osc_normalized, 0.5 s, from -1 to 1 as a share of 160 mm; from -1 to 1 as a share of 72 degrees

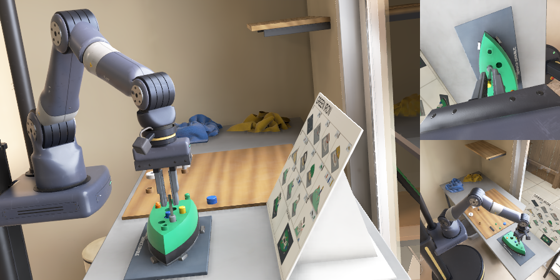R 431 -442 916, 1 0 -100, -100 0 -1, 13. Base. Camera 591 -1496 1269, -6 97 -22, 99 3 -12

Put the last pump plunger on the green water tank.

[-0.016, 0.307, 0.185, 0.000, 0.000, 0.000, 0.63, 0.000, 0.000, 0.000]
